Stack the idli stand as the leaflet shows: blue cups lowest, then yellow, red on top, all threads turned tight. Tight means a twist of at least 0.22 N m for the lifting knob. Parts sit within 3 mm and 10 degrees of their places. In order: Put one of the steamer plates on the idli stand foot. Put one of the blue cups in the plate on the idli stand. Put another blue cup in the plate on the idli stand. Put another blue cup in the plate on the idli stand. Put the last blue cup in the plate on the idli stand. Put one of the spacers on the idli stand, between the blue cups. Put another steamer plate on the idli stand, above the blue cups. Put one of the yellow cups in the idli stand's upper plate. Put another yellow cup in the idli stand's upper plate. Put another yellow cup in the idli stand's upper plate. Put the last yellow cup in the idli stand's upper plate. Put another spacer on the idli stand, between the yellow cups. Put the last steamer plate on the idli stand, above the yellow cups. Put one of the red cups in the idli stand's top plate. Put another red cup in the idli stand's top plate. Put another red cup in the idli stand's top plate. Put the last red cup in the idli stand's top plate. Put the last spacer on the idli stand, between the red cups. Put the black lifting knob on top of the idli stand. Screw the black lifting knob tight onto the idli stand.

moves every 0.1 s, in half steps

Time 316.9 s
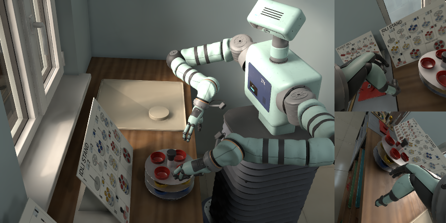C536 R538741550500600500438500422075t512495604i518583605m503584605e520701635 L525711458489594533596502528027t513487591i513434592m506463563e625658438

hold
hold
hold
hold
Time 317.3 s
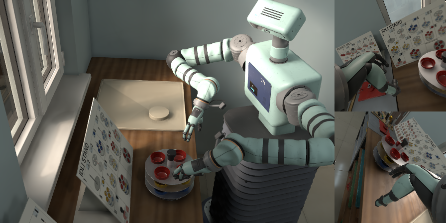C536 R538741550500600500438500422075t512495604i518583605m503584605e520701635 L525711458489594533596502528027t513487591i513434592m506463563e625658438

hold
hold
hold
hold
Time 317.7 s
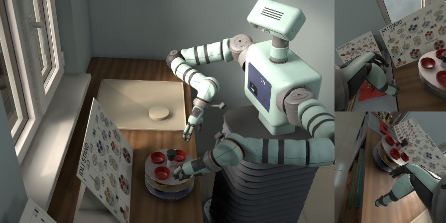C536 R538741550500600500438500422075t512495604i518583605m503584605e520701635 L525711458489594533596502528027t513487591i513434592m506463563e625658438

done
